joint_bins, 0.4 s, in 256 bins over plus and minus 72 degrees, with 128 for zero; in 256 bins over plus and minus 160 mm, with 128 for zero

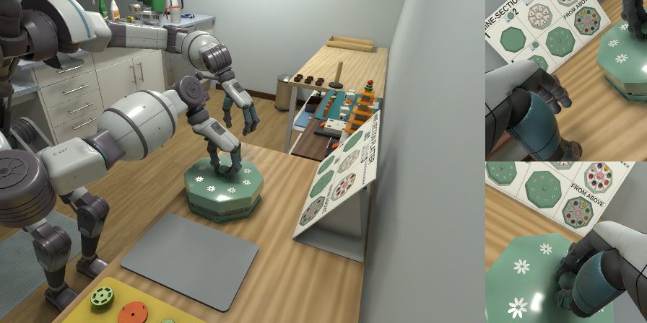R joints 100 18 -77 102 -143 94 -99, 737 115 112, -2 2 -100, 100 -8 -2, 17, tips 21 39 153, 34 76 154, 9 77 154. L joints 79 74 -52 119 60 -63 36, 678 357 135, -1 0 -100, -98 17 1, 59, tips 21 -18 153, 33 -98 154, 9 -98 154. Torso joints 403. Base. Camera 1072 -577 647, -31 78 -55, 92 39 5

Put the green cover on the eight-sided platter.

125 128 126 126 126 126 130 5 129 128 128 128 128 128 128 128 128 128 128 128 128 128 128 128 128 128 128 128 128 128 128 128 128 128 128 128 128 128
